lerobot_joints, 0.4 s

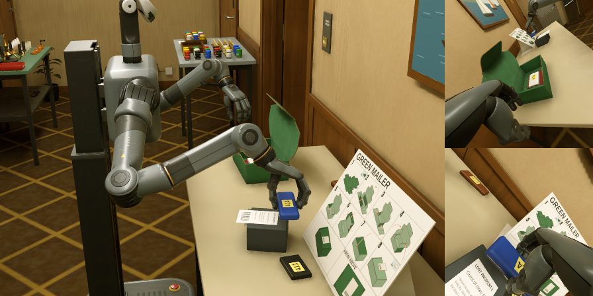R joints -17 53 22 125 41 -74 11, 461 -505 935, 3 -22 -98, 100 -6 4, 47, tips 16 9 123, 26 73 125, 6 72 125, -15 71 121. L joints -5 40 17 133 80 -90 -32, 438 274 935, 8 -11 -99, -50 85 -14, 42, tips 17 -18 123, 26 -76 124, 6 -76 125, -15 -76 121. Torso joints 619. Base. Camera 115 -1781 1605, 12 93 -36, 99 -13 -2
{"right_j1.pos": -17.4, "right_j2.pos": 52.6, "right_j3.pos": 21.9, "right_j4.pos": 125.3, "right_j5.pos": 40.5, "right_j6.pos": -74.4, "right_j7.pos": 10.8, "right_grip.pos": 49, "right_thumb_x.pos": 16.3, "right_thumb_y.pos": 8.9, "right_thumb_z.pos": 123.5, "right_index_x.pos": 25.9, "right_index_y.pos": 72.6, "right_index_z.pos": 124.7, "right_middle_x.pos": 5.6, "right_middle_y.pos": 71.7, "right_middle_z.pos": 124.5, "right_ring_x.pos": -14.7, "right_ring_y.pos": 70.8, "right_ring_z.pos": 120.8, "left_j1.pos": -4.7, "left_j2.pos": 40.1, "left_j3.pos": 16.9, "left_j4.pos": 132.9, "left_j5.pos": 79.9, "left_j6.pos": -89.6, "left_j7.pos": -31.8, "left_grip.pos": 44, "left_thumb_x.pos": 16.9, "left_thumb_y.pos": -17.7, "left_thumb_z.pos": 123.5, "left_index_x.pos": 26.2, "left_index_y.pos": -76.2, "left_index_z.pos": 124.4, "left_middle_x.pos": 5.6, "left_middle_y.pos": -76.2, "left_middle_z.pos": 124.7, "left_ring_x.pos": -15.2, "left_ring_y.pos": -76.4, "left_ring_z.pos": 121.0, "t1.pos": 619.0, "forward.pos": 0.0, "left.pos": 0.0, "turn_left.pos": 0.0}

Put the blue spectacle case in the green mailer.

{"right_j1.pos": -14.1, "right_j2.pos": 52.7, "right_j3.pos": 9.1, "right_j4.pos": 136.1, "right_j5.pos": 30.8, "right_j6.pos": -80.3, "right_j7.pos": 24.6, "right_grip.pos": 34, "right_thumb_x.pos": 18.1, "right_thumb_y.pos": 30.2, "right_thumb_z.pos": 121.2, "right_index_x.pos": 24.9, "right_index_y.pos": 61.1, "right_index_z.pos": 122.0, "right_middle_x.pos": 5.6, "right_middle_y.pos": 65.6, "right_middle_z.pos": 122.9, "right_ring_x.pos": -14.7, "right_ring_y.pos": 68.2, "right_ring_z.pos": 120.2, "left_j1.pos": -4.6, "left_j2.pos": 40.1, "left_j3.pos": 17.0, "left_j4.pos": 133.0, "left_j5.pos": 80.0, "left_j6.pos": -89.7, "left_j7.pos": -31.7, "left_grip.pos": 44, "left_thumb_x.pos": 16.7, "left_thumb_y.pos": -18.0, "left_thumb_z.pos": 123.1, "left_index_x.pos": 26.4, "left_index_y.pos": -76.0, "left_index_z.pos": 124.3, "left_middle_x.pos": 5.6, "left_middle_y.pos": -76.1, "left_middle_z.pos": 124.7, "left_ring_x.pos": -15.3, "left_ring_y.pos": -76.1, "left_ring_z.pos": 120.9, "t1.pos": 618.0, "forward.pos": 0.0, "left.pos": 0.0, "turn_left.pos": 0.0}
